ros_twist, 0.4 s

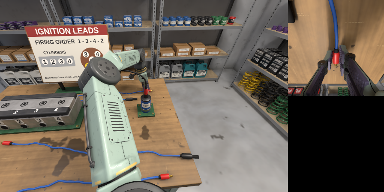R 885 -94 24, 0 -21 -98, 100 -1 0, 15. Base. Head -6 42. Camera 239 -9 540, 74 -8 -66, -11 -99 0

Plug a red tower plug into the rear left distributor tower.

twist: {linear: {x: -0.009, y: 0.002, z: 0.124}, angular: {x: 0.04, y: 0.00, z: -0.11}}
gripper: {position: 0.000}
cmd_vel: {linear: {x: 0.000, y: 0.000}, angular: {z: 0.000}}
head: {pan: 0.00, tilt: 0.00}
